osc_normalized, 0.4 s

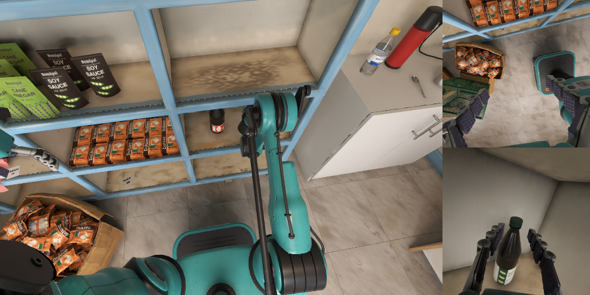R 778 -315 753, 89 -42 -14, -43 -90 0, 54. L 353 450 994, 0 0 -100, 0 -100 0, 116. Camera 41 -10 1510, 50 -8 -86, -16 -99 0

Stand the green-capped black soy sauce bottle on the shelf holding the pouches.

[0.222, -0.108, -0.022, -0.005, -0.020, 0.034, 0.06, 0.000, -0.002, 0.001, 0.000, 0.000, 0.000, -1.00]
